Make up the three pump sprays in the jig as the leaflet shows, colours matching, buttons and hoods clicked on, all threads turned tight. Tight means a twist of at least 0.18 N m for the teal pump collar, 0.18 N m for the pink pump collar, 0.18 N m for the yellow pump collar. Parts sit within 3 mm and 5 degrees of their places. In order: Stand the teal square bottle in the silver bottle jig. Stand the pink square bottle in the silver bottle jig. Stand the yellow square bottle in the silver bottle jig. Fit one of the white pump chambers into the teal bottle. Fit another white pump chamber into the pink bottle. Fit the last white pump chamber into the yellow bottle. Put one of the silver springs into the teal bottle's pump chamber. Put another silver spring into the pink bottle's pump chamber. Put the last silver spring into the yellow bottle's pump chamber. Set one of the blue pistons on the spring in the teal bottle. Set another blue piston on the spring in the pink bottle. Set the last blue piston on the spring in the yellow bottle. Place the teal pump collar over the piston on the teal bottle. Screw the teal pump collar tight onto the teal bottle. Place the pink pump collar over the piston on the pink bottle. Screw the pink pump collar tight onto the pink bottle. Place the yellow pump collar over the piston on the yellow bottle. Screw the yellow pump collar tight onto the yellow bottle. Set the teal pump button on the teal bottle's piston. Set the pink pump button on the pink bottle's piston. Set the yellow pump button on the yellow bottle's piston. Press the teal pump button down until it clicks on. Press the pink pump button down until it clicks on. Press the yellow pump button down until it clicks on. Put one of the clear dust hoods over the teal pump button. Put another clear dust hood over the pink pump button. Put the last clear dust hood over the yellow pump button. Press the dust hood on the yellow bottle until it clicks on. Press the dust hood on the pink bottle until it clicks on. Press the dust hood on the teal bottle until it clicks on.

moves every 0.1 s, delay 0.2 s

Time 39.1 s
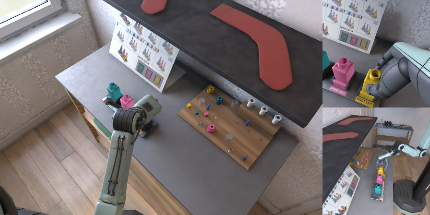C557 R478692374477593528571497571029t521523649i520586650m508554576r487552567e457676257

R532483491502504501500t499498500m500500507r500497508
R545490491504506502500t499501500m500500507r500499507
R552496492506508502500m500499506r500500505
R555500493506509502500m500499505r500500503
R555501493505509502500
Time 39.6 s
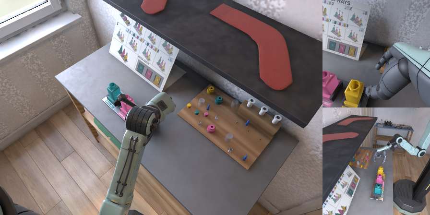C557 R497684370477591535577495564035t520519649i520593650m508553587r487549578e460676258

R555501494505509502500
R554501494506510502500r500500501
R554501494506510502500
R554501494505509502500
R554502494505509502500
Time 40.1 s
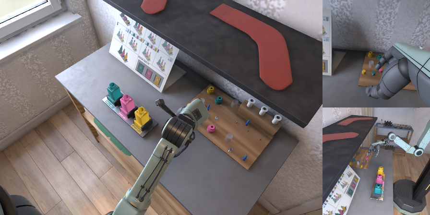C557 R527684367479585549587493549034t520519649i520593650m508552589r487549580e466676261

R555502494506509501500
R554502494506509501500
R554502494505509502500
R554502494505509502500
R554502495505509502500
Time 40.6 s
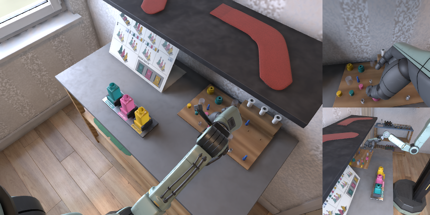C557 R555685365484579559593493535034t520519649i520593650m508552589r487549580e474674264

R554502495505510502500
R554501495505510501500
R554502494505509501500
R553502494506509502500
R553503495506510502500
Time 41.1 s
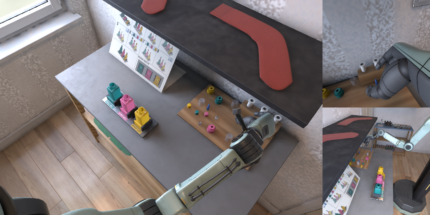C557 R588685361492571570598495517034t520519649i520593650m508552589r487549580e492667270

R552503496505509502500
R545504497503506501500
R535504497
R519503499
hold
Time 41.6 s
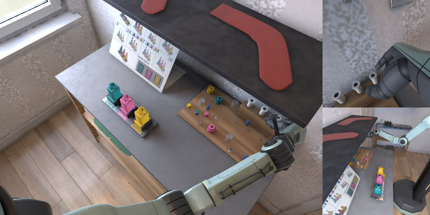C557 R613687359497565576600498506034t520519649i520593650m508552589r487549580e506660273

R499501501
R499500501
R499501502t500502500i500498500
R499506508t500505500i500495500
R498511514
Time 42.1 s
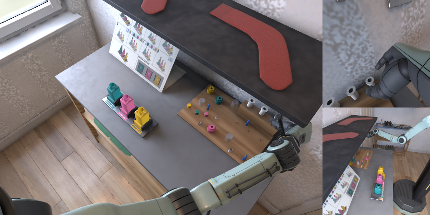C557 R616687359498566575600497505034t520520649i520593650m508552589r487549580e510657274

R498512513t500505500i500495500
R499511508t499500500i500499500
R499506503t500503499i500496499r500500499
Rt500501500i500498500r500499500
Rt500501500i500499500
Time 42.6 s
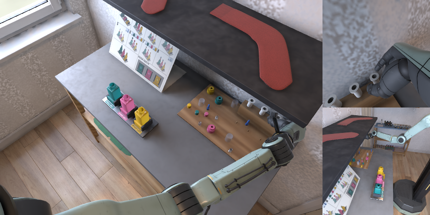C557 R615693364498566575600497505026t519525649i520587650m508552589r487549580e510656277

R500500500t500504500i500496500m500500499r500500499
Rt500502500i500498500m499500501r500501500
Rt500504500i500496500
R501500500t500504500i500496500r500500501
Rt500504500
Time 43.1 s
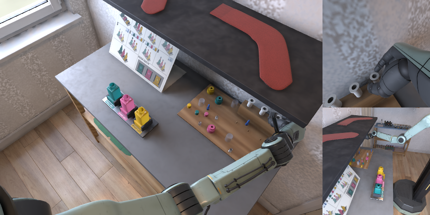C557 R615693364498566575600497505021t520528649i520584650m508552589r487549579e510656277

Rt500504500i501496500
Rt500504500i501496500
Rt499504500i500496500
Rt500504500i500496500
Rt500502499i500498499m500500499
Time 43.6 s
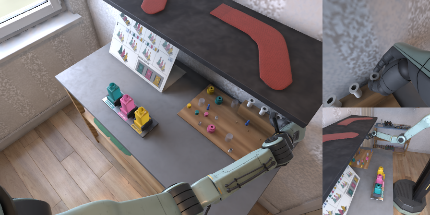C557 R616693364498566575600497505011t520534649i521578650m507552590r487548580e510656277

Rt501505498i501494498m500500497r500500498
Rt501509497i501491497m501500496r500500496
Rm501500496
R500497500m500500496r500500496
R500482500m500500496r500500497
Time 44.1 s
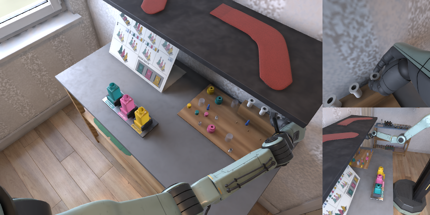C557 R616693364498566575600497505009t520536648i521576649m508552586r487548577e510656277

R500466500m500500496r500500497
R498459500m500500496r500501497
R494462501
R480474505m500500496r500501497
R465487509
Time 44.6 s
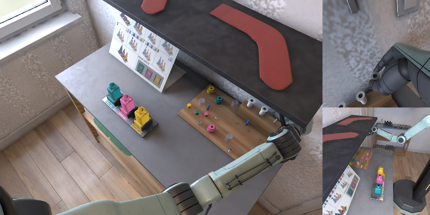C557 R614677364499566575600497505009t520536648i521576649m508552580r487549572e510656277

R453495512m500501497r500501497
R447498513
R445500514
R445501514m500501500r500501499
R445501514
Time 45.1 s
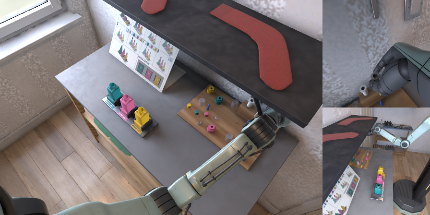C557 R590673370499566575600497504009t520536648i521576649m508553576r487551568e494665275

R445500514
R445499514
R445498514
R445497514
R446496514
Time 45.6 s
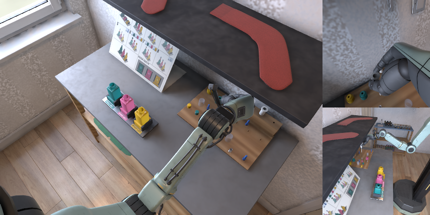C557 R563672377499566575600496504010t520536648i521576649m508554576r487551567e480671272

R446495514
R446495514
R446495514
R446495514
R446495514
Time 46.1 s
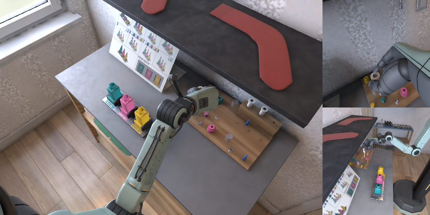C557 R530669385499566575600497504010t520536648i521576649m508554576r487551567e466674269

R446495514
R446495514
R446494514
R446495514
R446495514
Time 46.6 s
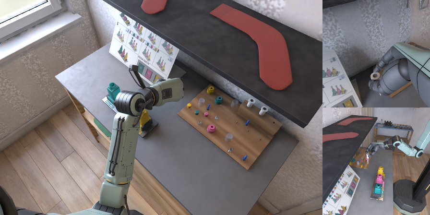C557 R500666392499566575600496504010t520536648i521576649m508554576r487551567e459674271

R447494514
R447494514
R446495514
R446495513
R447497513
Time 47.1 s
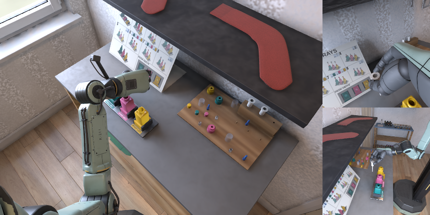C557 R474663399499566575600497504009t520537648i521575649m508554576r487551567e453673277

R448499513
R455501512
R465504509
R482503505
R495501501
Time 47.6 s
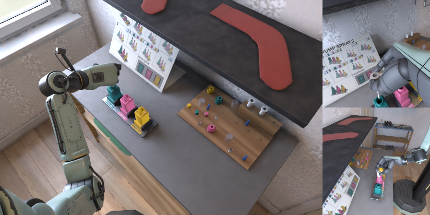C557 R445663407499566575600496504008t520537647i521575649m508554576r487551567e441668287

hold
hold
R500501500498500495500
R499502501497500489500
R499502501497500487500
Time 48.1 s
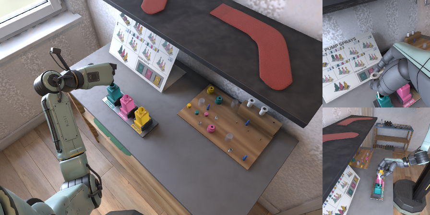C557 R444663407500567574600494505008t520537647i521575649m508554576r487551567e440668287

R499502501498500489500
R500501501499500494500
hold
hold
hold
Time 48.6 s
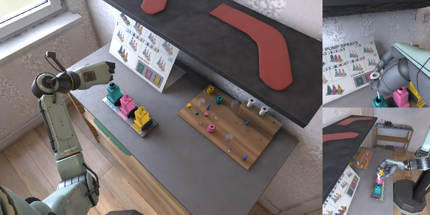C557 R444664407511568572598479505008t520537647i521575649m508554576r487551567e439667288

R500502499
R500504500
R500506500
R500510500
R500516500
R500520500
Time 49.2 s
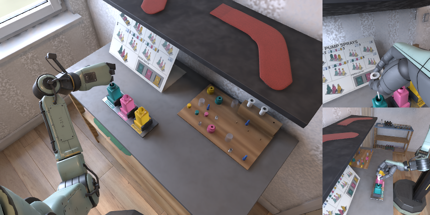C557 R444666407511568572598479505008t520537647i521575649m508554576r487551567e439668287

R500522500
R500523499
R500520499
R500516500
R500513500t499506499
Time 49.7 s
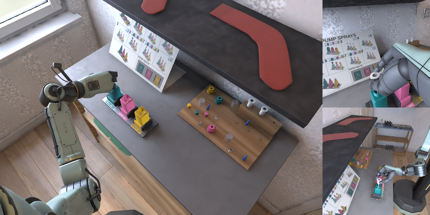C557 R444679407511568572598479505008t520537647i521575649m508554576r487551567e440669284

R500512500
R500515500
R500516499
R500511499
hold
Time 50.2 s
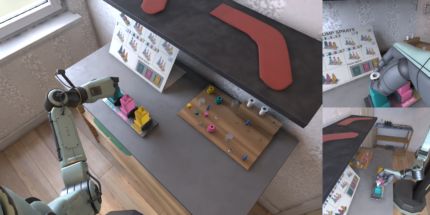C557 R444687407511568572598479505008t519537648i521575649m508554576r487551567e441670283

hold
hold
Rt500505499i501494499
R501502500t500502500i500498500
Rt500499500i500501500
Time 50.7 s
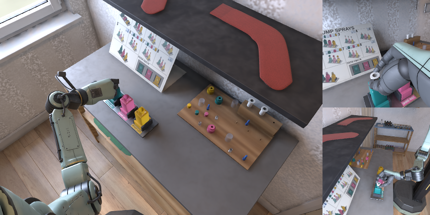C557 R443688407511568572598479505008t520537648i521575649m508554576r487551567e441670282

hold
Rt499499500
R501498500t499499500i500501500
R506489498t499496500i500503500
R515480496t499492500i499507500m500499503r500499503
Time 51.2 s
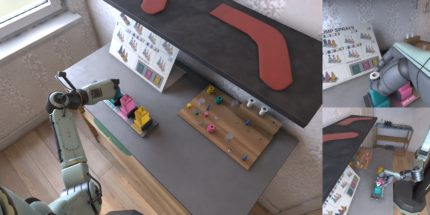C557 R444688407511568572598479505011t520536648i521577649m508554576r487551567e441670282

R530481493m500499507r500499506
R544488490501500501500m500500507r500499506
R552495488501500502500t500501500i500502500m500500507r500499507
R558501487500501502500t498511499m500499506r500499506
R559503489501501501500t499512499r500499505
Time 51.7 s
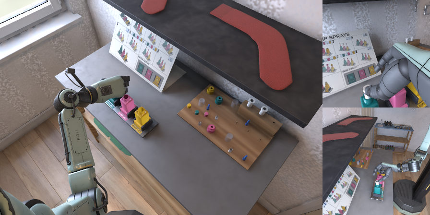C557 R457680403509568573598481506036t521514649i520584649m508553583r487550574e445672278

R555502488501501501500t499503500i499500501m499500503
R553502487501501501500t500500501
R552502487501501501500t500499500
R553502488501500501500t500499500m500500501
R553502488500500502500
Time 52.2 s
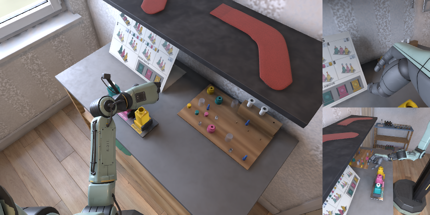C557 R488681397507568573599484505022t519528649i519586650m508552589r487549580e455675268

R553502487500501502500
R553502487501501501500
R553502488501501501500
R553502488500501501500
R553502488500501501500
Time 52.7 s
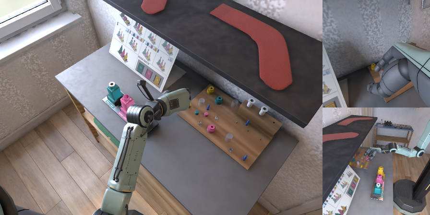C557 R520682389504567574599488506023t519527649i519585650m508552589r487549580e461675264

R553502488501501502500
R552503488
R553502488500500501500
R553502487500500502500
R553502488
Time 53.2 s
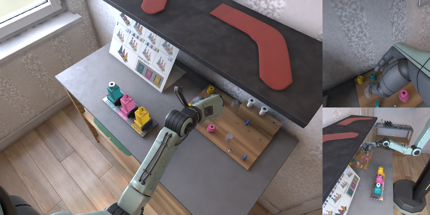C557 R549684383502567574599491506023t519527649i519585650m508552589r487549580e470674268

R553503488500501501500
R552502487500501502500
R552502487
R553502488500501501500
R553503488500501502500
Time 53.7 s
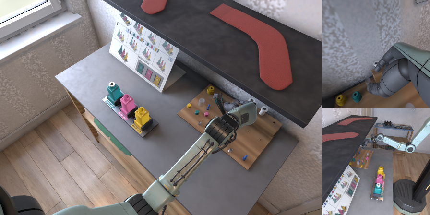C557 R576685376499566575600495506023t519527649i519585650m508552589r487549580e481670272

R551504488
R544504490
R533504492500501500500
R518503496
hold
